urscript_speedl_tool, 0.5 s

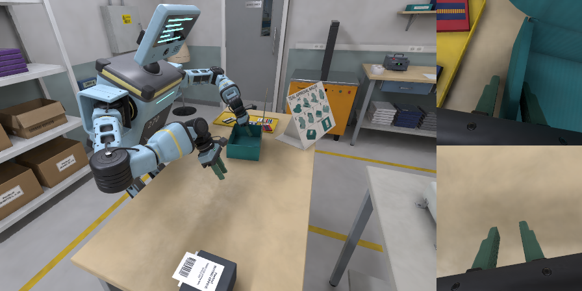R 4 536 688, 45 88 -12, -28 1 -96, 30. L 181 623 1190, 45 89 -11, -23 -1 -97, 30. Base. Camera 650, -1 51 86, 100 2 0

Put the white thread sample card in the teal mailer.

speedl(in_tool([0.000, 0.000, 0.000, 0.00, 0.00, 0.00]), a=5) # right
rq_move(184) # right
speedl(in_tool([0.011, -0.006, -0.212, 0.01, 0.00, 0.00]), a=5) # left
rq_move(186) # left
set_base([0.000, 0.000, 0.000])
